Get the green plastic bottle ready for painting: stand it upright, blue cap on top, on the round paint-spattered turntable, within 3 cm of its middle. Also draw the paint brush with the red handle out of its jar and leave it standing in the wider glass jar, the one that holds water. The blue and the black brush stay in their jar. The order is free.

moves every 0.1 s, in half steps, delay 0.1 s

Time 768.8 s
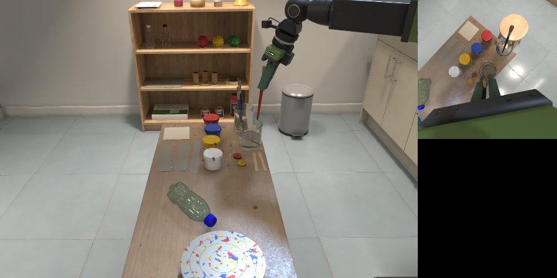C530 R547603515471594518557502582009e587540490

hold
R500504500
R500514500e501516497
R500532500e501532497
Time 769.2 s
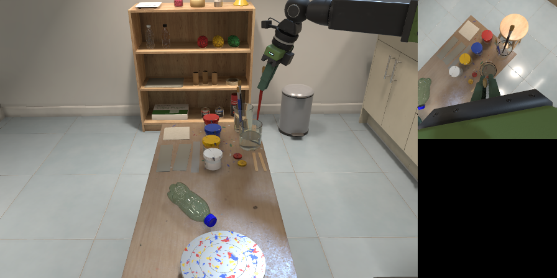C530 R547603515471594518557502582009e587541490

R500550500e498546501
R500566500e494556502
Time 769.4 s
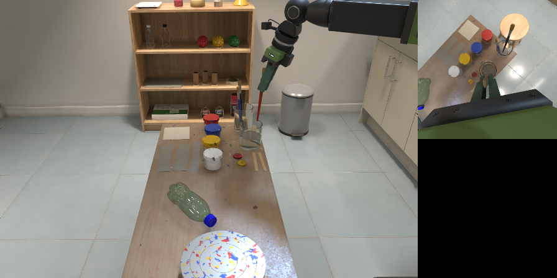C530 R547606515471594518557502582009e587544490

R500572500e493560503
R500574500e493562503
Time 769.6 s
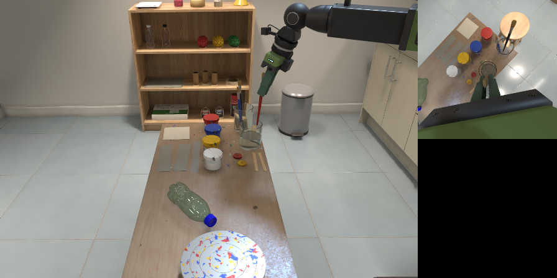C530 R547611515472594518557502582009e586549490

R500572500e496562501
R500572500e496560501
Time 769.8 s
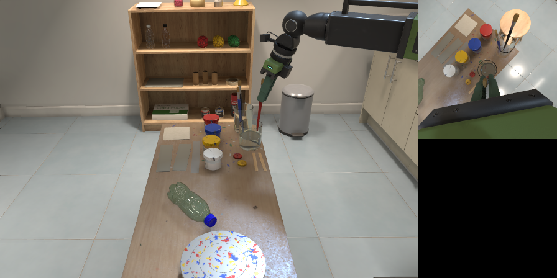C530 R547616515472594517557502582009e586554490

R500572500e498560501
R500568500e499560498
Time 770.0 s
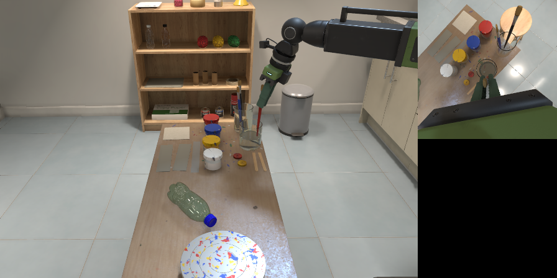C530 R547620515472595517557502582009e586556490

R500560500503500503500e507560495
R500544500e507546495
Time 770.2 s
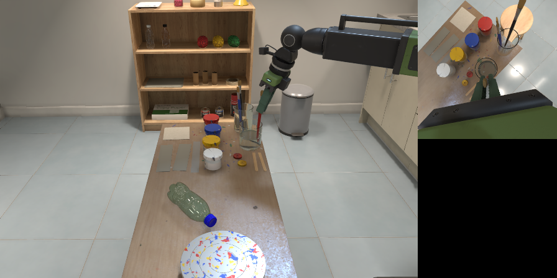C530 R547626515472594517557502582009e586564490

R500524500
hold
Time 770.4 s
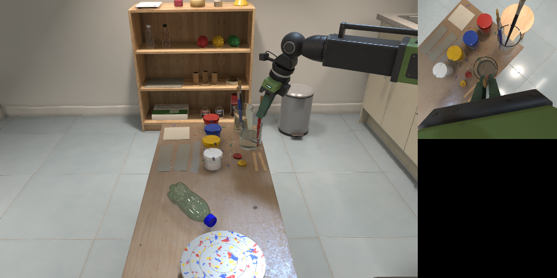C530 R547630515471594518557501582009e587567489

hold
hold
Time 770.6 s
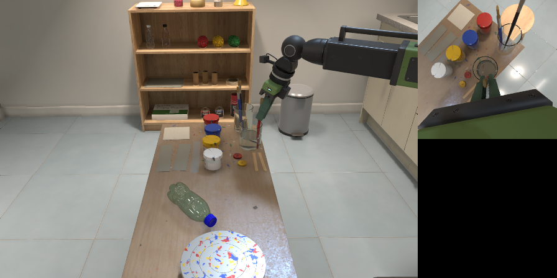C530 R547630515471594519557501582009e587567489

R500500500500500500540
R500500500500500500540
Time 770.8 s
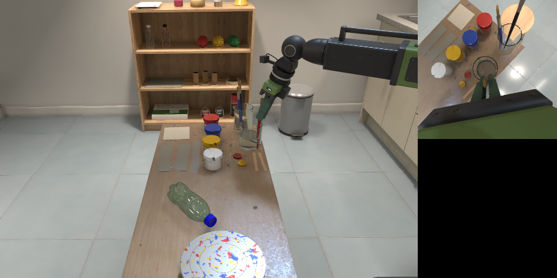C530 R547630515471594519557501582011e587567489

R500500500500500500540
R500500500500500500540
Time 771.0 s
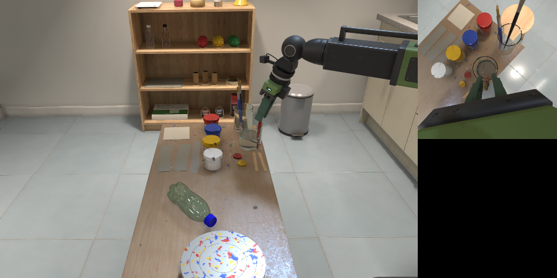C530 R547630515471594519557501582033e587567489

R500500500500500500540
R500500500500500500538
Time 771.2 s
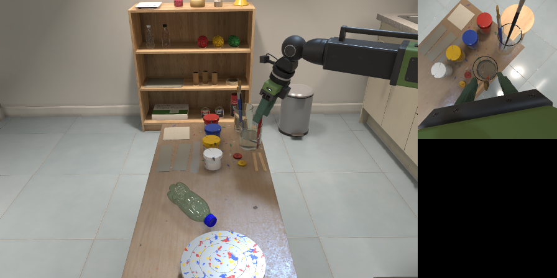C530 R547630515471594519557501582062e587567489

hold
hold
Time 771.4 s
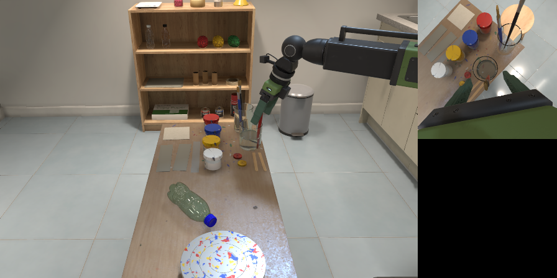C530 R547630515471594519557501582098e587567489

hold
hold
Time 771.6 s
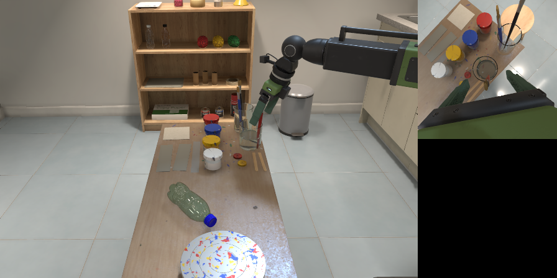C530 R547630515471594519557501582100e587567489

R505500485
R509500464499500498500
R508500428499504498500
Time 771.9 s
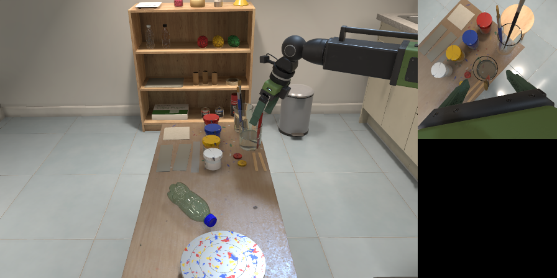C530 R547630515471594519557501582100e587567489

R498502398499506498500
R481502378499508498500
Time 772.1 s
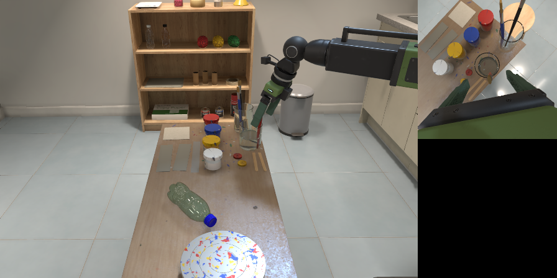C530 R548630511472594519557501582100e588567485

R464502372499510496500
R445502375499510496500
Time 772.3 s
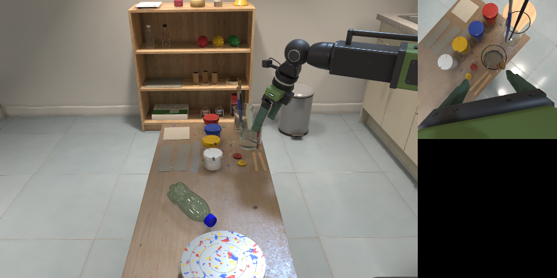C530 R547630502472594519559501581100e587567477

R434500380499510498500
R426500385500510500500
